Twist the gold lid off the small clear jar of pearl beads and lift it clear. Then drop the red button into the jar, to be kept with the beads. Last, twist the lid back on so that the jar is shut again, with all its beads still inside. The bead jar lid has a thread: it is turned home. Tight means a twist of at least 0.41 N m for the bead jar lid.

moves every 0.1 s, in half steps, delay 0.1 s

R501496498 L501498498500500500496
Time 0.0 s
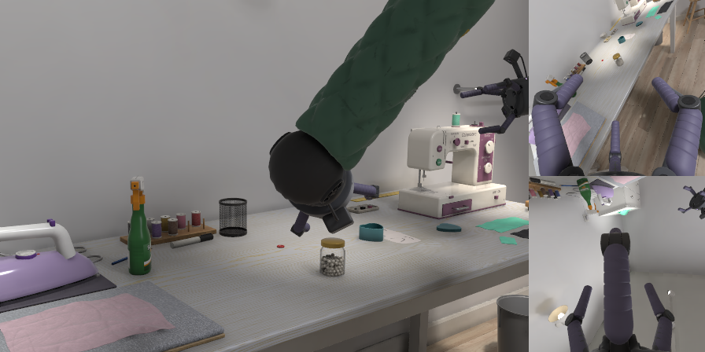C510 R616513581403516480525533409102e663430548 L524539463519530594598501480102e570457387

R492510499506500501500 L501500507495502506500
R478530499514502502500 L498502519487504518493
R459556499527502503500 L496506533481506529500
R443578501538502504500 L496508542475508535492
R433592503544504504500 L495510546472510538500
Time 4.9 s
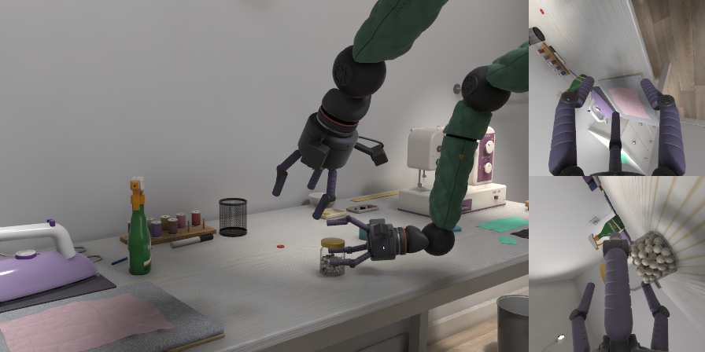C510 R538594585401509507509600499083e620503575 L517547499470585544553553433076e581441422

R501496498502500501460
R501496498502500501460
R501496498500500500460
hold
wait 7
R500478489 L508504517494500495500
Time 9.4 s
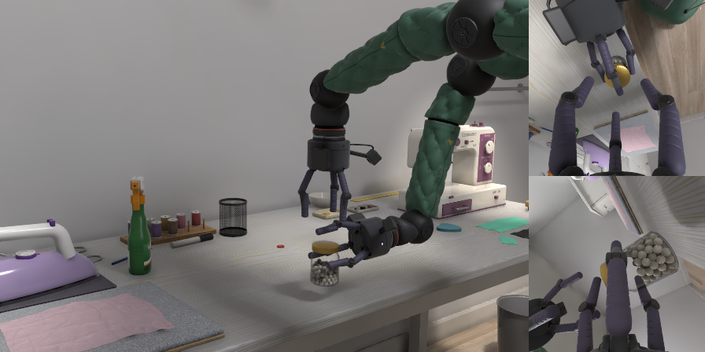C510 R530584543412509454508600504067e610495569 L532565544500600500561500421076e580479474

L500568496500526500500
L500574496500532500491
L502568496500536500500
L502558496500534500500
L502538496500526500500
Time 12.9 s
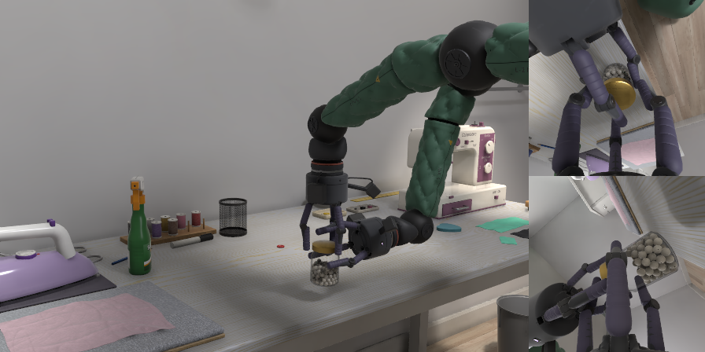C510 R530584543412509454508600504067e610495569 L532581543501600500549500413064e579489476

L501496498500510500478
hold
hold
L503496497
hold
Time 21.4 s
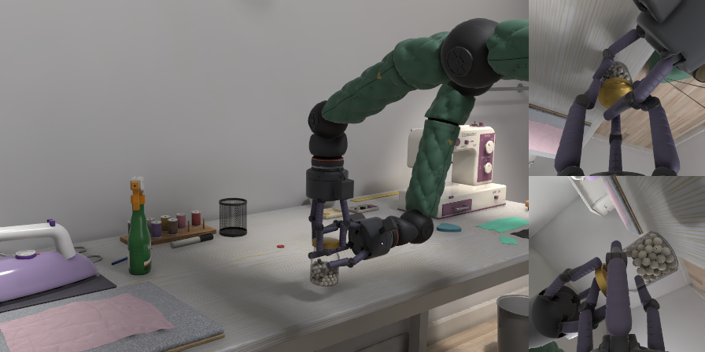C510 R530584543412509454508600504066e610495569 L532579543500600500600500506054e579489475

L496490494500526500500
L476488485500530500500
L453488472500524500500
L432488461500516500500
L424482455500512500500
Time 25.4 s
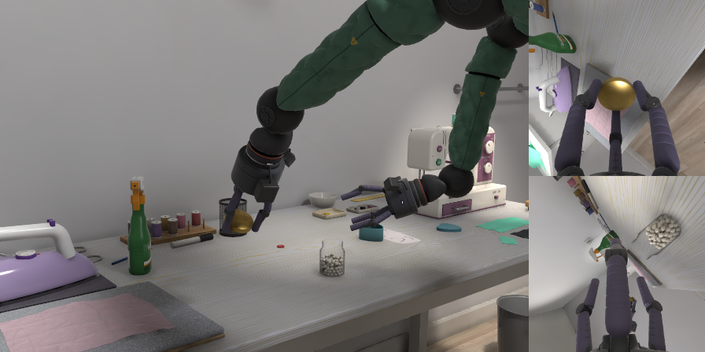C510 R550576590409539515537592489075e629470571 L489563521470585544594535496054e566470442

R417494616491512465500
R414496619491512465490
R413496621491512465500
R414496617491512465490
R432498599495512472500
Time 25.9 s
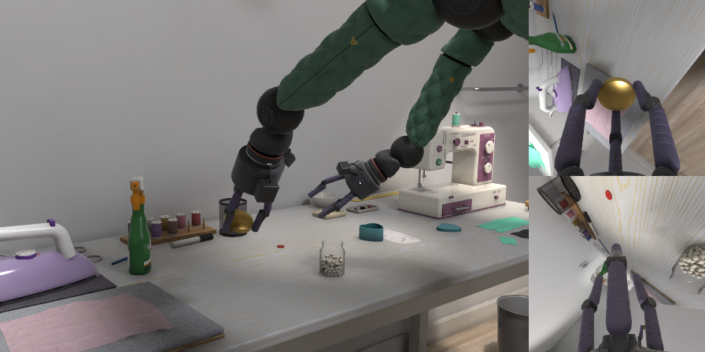C510 R533576612422560518557580481056e621466571 L489563521470585544594535496054e566470442

R448498576497510477500
R464500556499508482500
R468498547498506486500 L503496497
R470500541498506486500
R472506538498506486492
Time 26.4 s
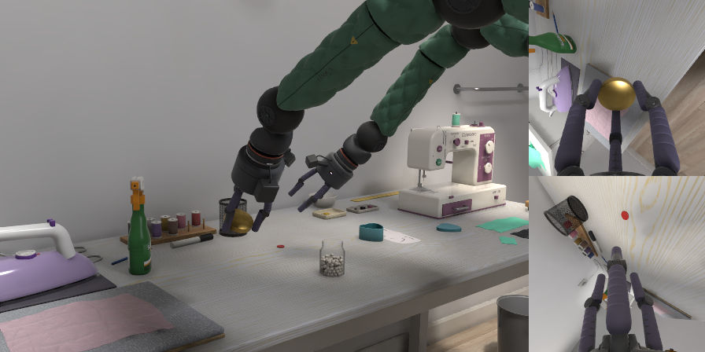C510 R523577626432571520567570475049e613470574 L489563521470585544594535496054e566470442

R476518533498506486500
R482530529497506483500
R484540526497508483500
R487544525497508481500
R491552520497508481500
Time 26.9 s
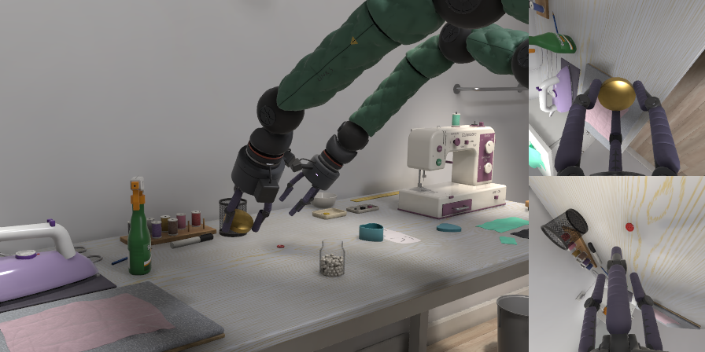C510 R518582633441578520573562471049e607477575 L489563521470585544594535496054e566470442

R496560514496508479500
R501556507497508483496
R504538502499506488500
hold
hold
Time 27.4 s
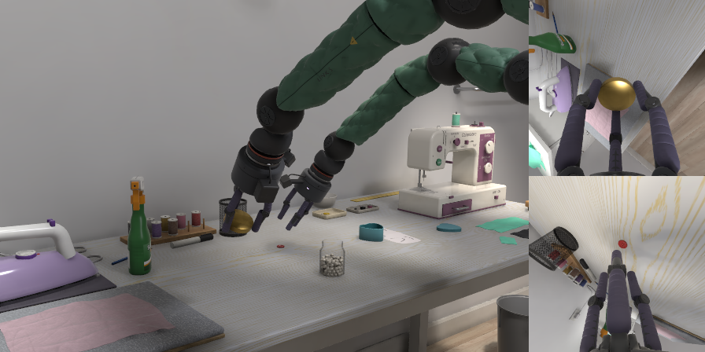C510 R517592635451585521578553466038e601489575 L489563521471585544594535496054e566470442

hold
hold
hold
R489516504
R477536512500498500500
R468554518
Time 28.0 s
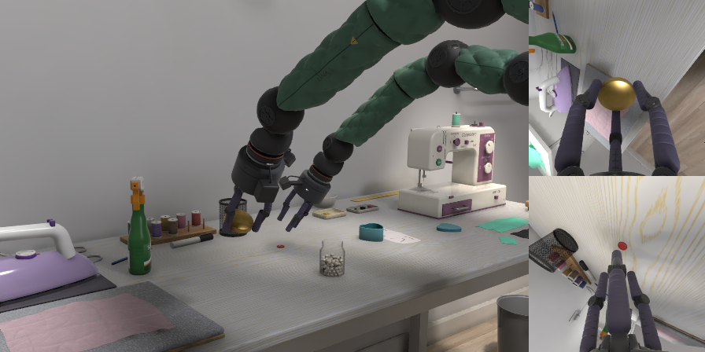C510 R516594636451585521578553466038e601490575 L490563521470585544594535496054e566470442

R464560521
R470552517
R481540509
R492526503
R498516499502500501490
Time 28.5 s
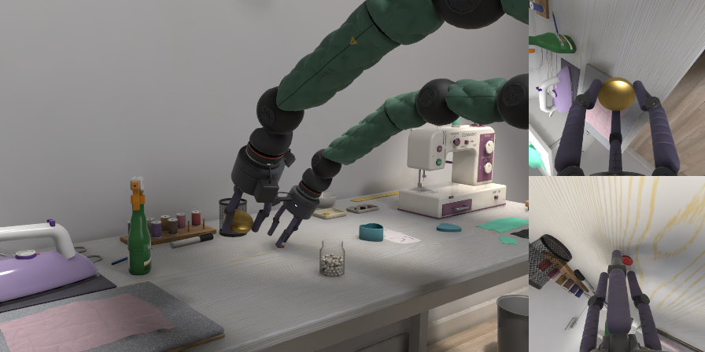C510 R510605639452585520578553467038e596510573 L489563521470585544594535496054e566470442

R503510497
R506506496500500500480
R506508496
R506506496
hold
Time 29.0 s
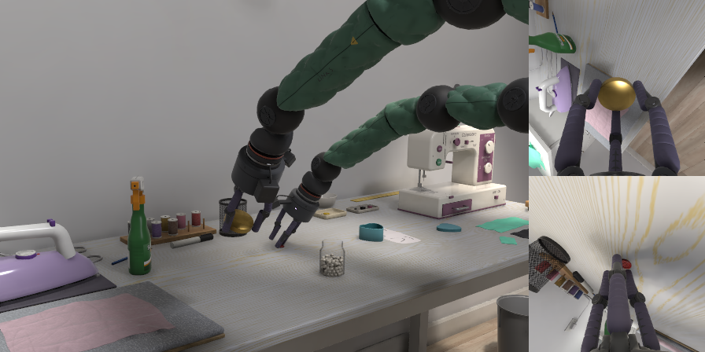C510 R510606640451585521578553467024e595514572 L489563521471585544594535496054e566470442

hold
R506506492500500500500
R505506494500500500504
hold
hold
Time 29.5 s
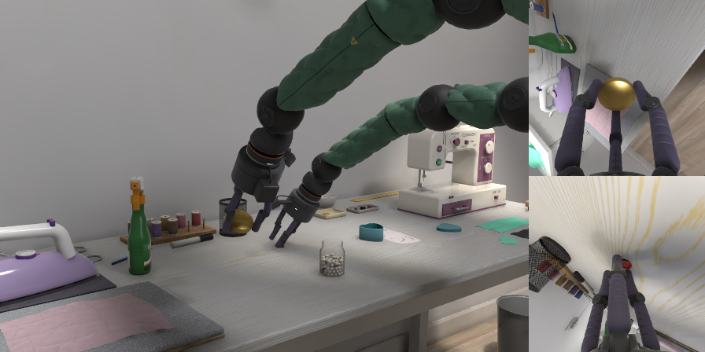C510 R510606640451584521578554467024e596513572 L490563521470585544594535496054e566470442

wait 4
R509480489
R513452482
R515418476
R517388472
R523384460500498500500
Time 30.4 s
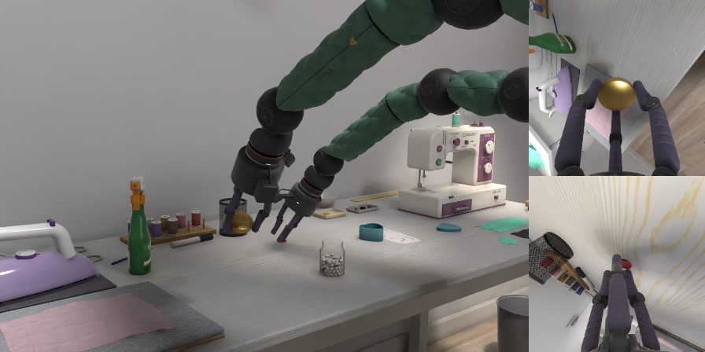C510 R512600638451585521578553467024e597505574 L489563521471585544594535496054e566470442

R528394447499496502500
R533418436500488504500
R537440433500482509500
R538458430501476512500
R540470430502476514500
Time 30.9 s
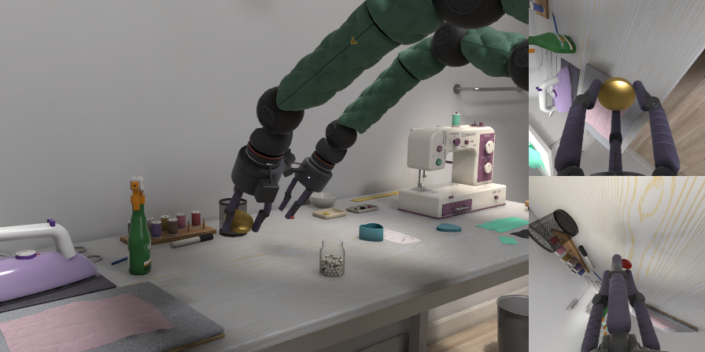C510 R517583628447583518578556472024e603479573 L489563521471585544594535496054e566470442

R540478430502476514500
R541486429503476512500
R542490427503476512500
R546490418502474514500
R553490407503472517500
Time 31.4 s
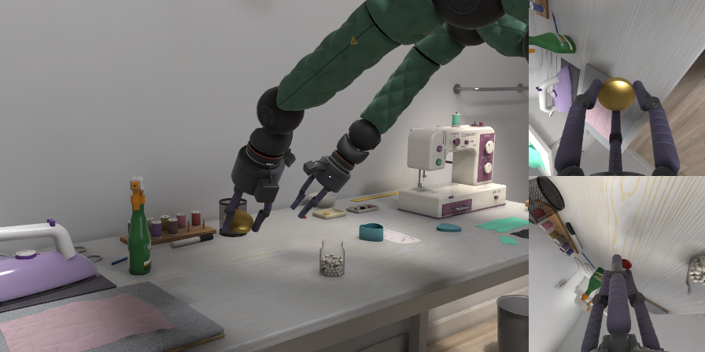C510 R524580614438578510576563485024e610468572 L489563521471585544594535496054e566470442

R556490400503470519500
R556496396505468518500
R552504403504474515500
R548514412502482510500
R543520425
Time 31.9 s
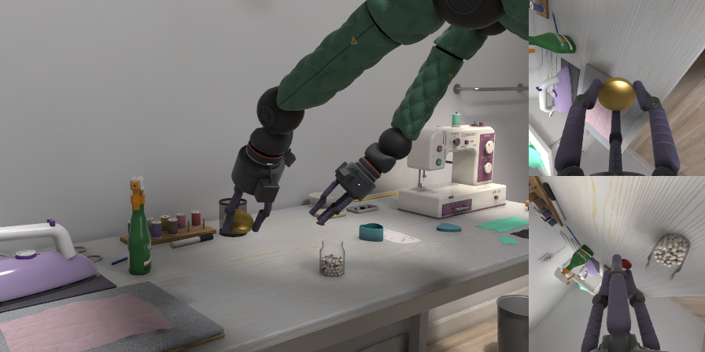C510 R535580596429571499571571501024e618463569 L490563521471585544594535496054e566470442

R536524435
R529522450
R519514467
hold
hold
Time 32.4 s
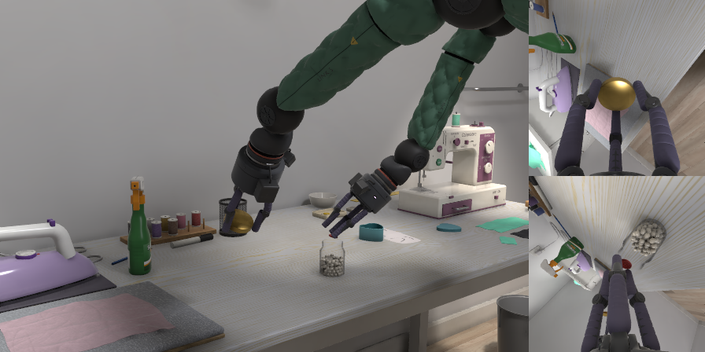C510 R540584585428569497569572503024e621464567 L489563521471585544594535496054e566470442

hold
hold
hold
hold
R502496496500500500512
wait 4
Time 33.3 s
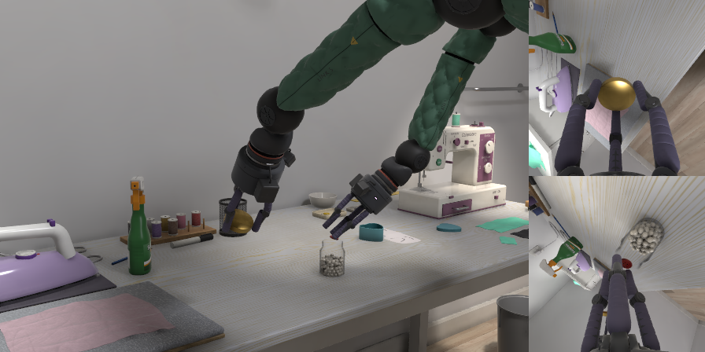C510 R541584585428570497570572502029e621464567 L489563521470585544594535496054e566470442

R503496499
R510494498501500507540
R526492496502502521540
R542488495501506536540
R553486495501508547540
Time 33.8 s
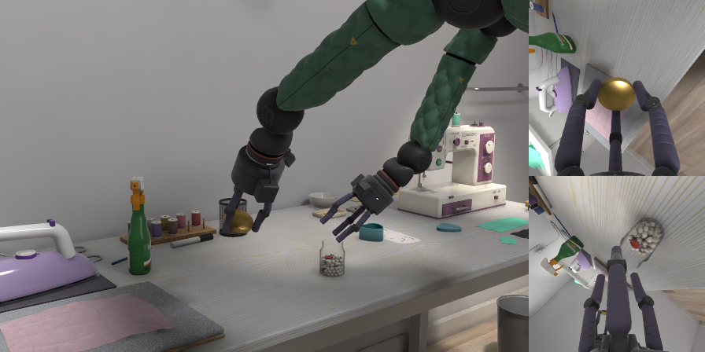C510 R542584585426567497567574503060e622465567 L489563521471585544594535496054e566470442

R554490496501508551526
R549500498501508551500
R540516498502508554500
R532530497502508554500
R524542495500508553500
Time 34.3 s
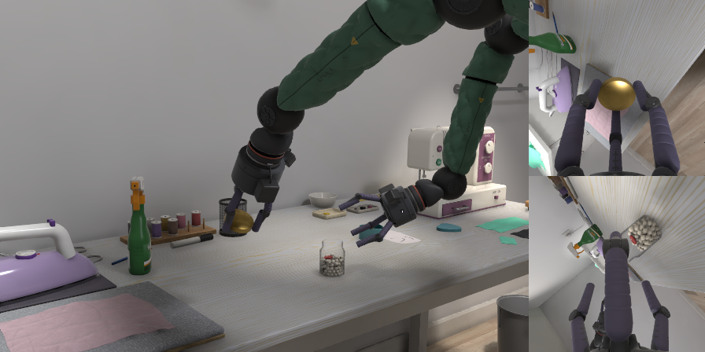C510 R551584584409541502541591500101e629475571 L490563521471585544594535496054e566470442

R520548496501508551500
R518542495501508542500
R513528495
R508512497501504513500
hold
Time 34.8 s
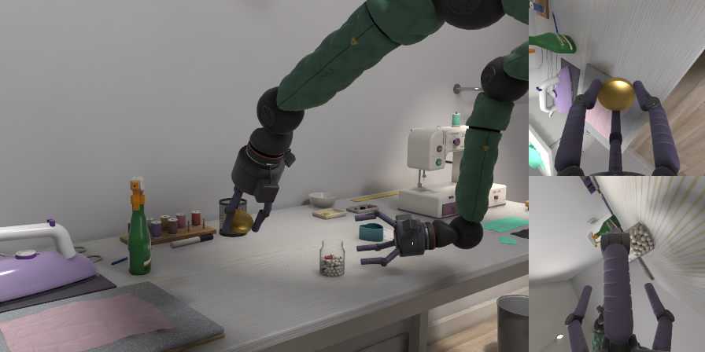C510 R554593584401511506511599499102e631499576 L489563521470585544594535496054e566470442

R502498496
hold
hold
hold
hold
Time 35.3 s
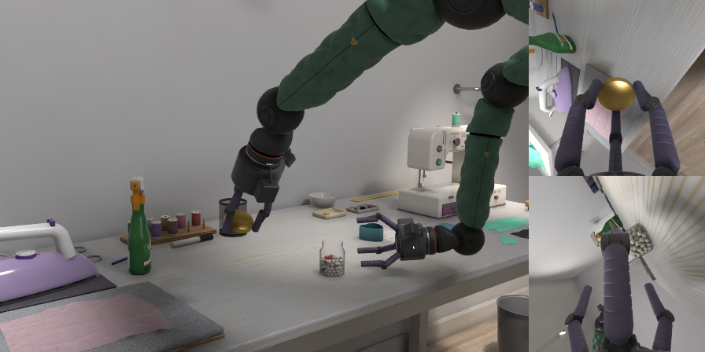C510 R555593584401509507509600499102e631501576 L489563521471585544594535496054e566470442

hold
hold
hold
hold
R480496500
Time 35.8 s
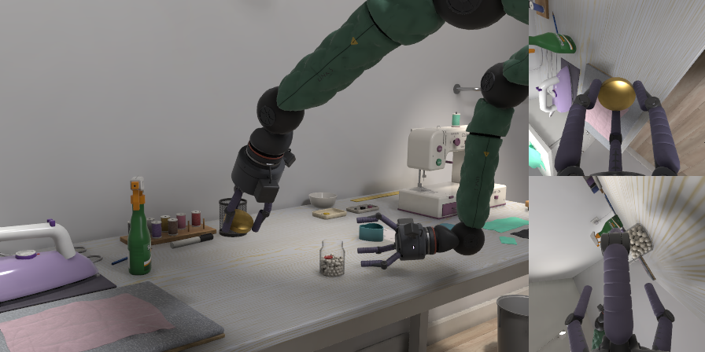C510 R555593584401509507509600499102e631501576 L489563521471585544594535496054e566470442

R460498502
R437498503
R429498503
R429498501499500502500
R436498502501500503460
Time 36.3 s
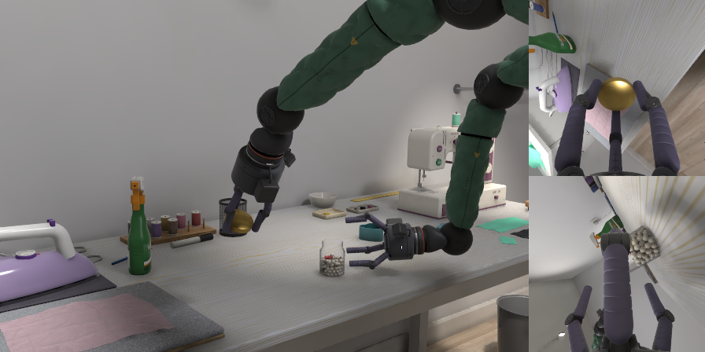C510 R547594584401509507509600499102e626502575 L489563521470585544594535496054e566470442

R455498502502500501460
R473498501500500500460
R489496500500500500500
R496496498500500500460
R501496498500500500460
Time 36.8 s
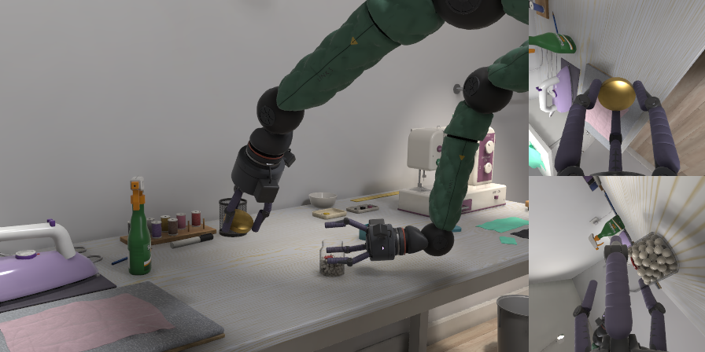C510 R538594585401508507508600499072e620504574 L489563521470585544594535496054e566470442

R501496498500500500460
R501496498500500500460
R501496498500500500460
hold
hold
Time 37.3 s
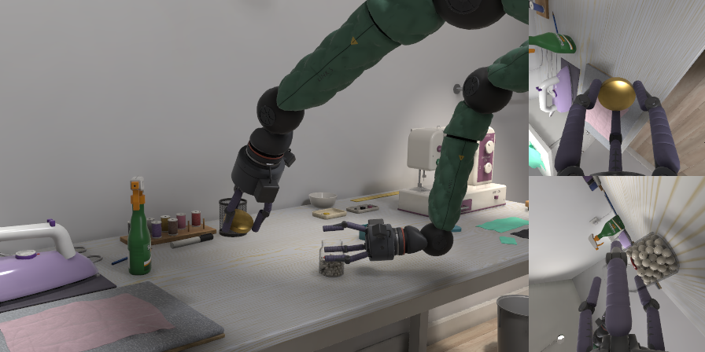C510 R538594585401509507509600499066e620504574 L489563521470585544594535496054e566470442

hold
hold
hold
hold
R499478487 L517498506493500492500
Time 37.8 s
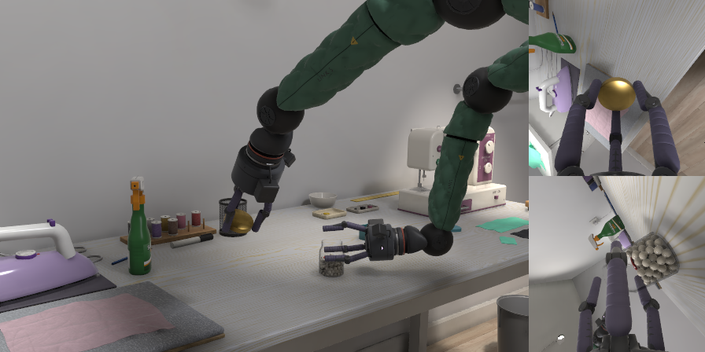C510 R538594585401509507509600499066e620504574 L489563521470585544594535496054e566470442

R499460473500498500500 L531498514485500484500
R493448453500490500500 L546498521478502477500
R488448433502480501500 L551498523475502473500
R483462411502468501500 L556502523471502472500
R481474395502460501500 L557500525471502472500
